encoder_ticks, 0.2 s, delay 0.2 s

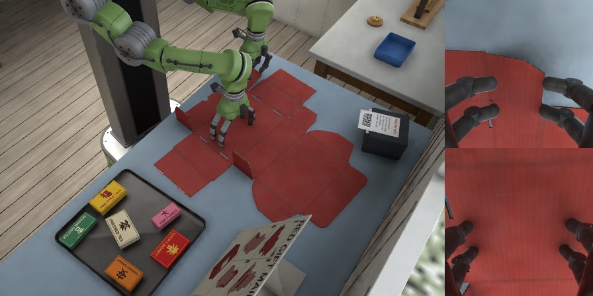R joints -21 6 35 62 134 129 64, 512 -30 17, 1 0 -100, -1 100 0, 110, tips 18 -62 147, 18 63 147, -18 60 147, -18 -62 147. L joints -1 -30 49 90 129 141 40, 386 177 28, 1 -6 -100, -3 100 -6, 47, tips 18 33 133, 18 -30 130, -18 -30 131, -18 32 132. Torso joints 696. Base. Camera 1061 -603 976, -43 42 -80, 69 73 1
1809,2116,2448,2755,3570,3513,2776,110,18,-62,147,18,63,147,-18,60,147,-18,-62,147,2035,1707,2610,3075,3519,3648,2498,47,18,33,133,18,-30,130,-18,-30,131,-18,32,132,696,0,0,2048

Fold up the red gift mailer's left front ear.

1810,2120,2433,2748,3580,3499,2786,82,19,-49,148,18,45,149,-18,43,148,-18,-44,148,2017,1703,2639,3068,3495,3687,2490,30,18,24,129,18,-30,130,-18,-30,131,-18,27,129,695,0,0,2048
